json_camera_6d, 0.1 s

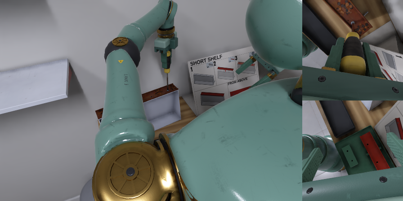R 376 -85 702, -61 62 50, -5 -65 75, 110. L 67 -161 761, 8 75 66, 50 -60 62, 29. Base. Camera 1568, -7 -75 -66
{"right": {"position": [0.376, -0.085, 0.702], "rotation": [-0.791, -0.433, -0.432, -0.053, -0.655, 0.754], "gripper": 0.110}, "left": {"position": [0.067, -0.161, 0.761], "rotation": [-0.860, -0.277, 0.428, 0.503, -0.600, 0.622], "gripper": 0.029}, "base": [0.000, 0.000, 0.000]}

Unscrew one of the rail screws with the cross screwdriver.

{"right": {"position": [0.376, -0.086, 0.701], "rotation": [-0.791, -0.433, -0.432, -0.053, -0.655, 0.754], "gripper": 0.110}, "left": {"position": [0.068, -0.159, 0.763], "rotation": [-0.997, 0.054, 0.060, 0.010, -0.654, 0.756], "gripper": 0.000}, "base": [0.000, 0.000, 0.000]}
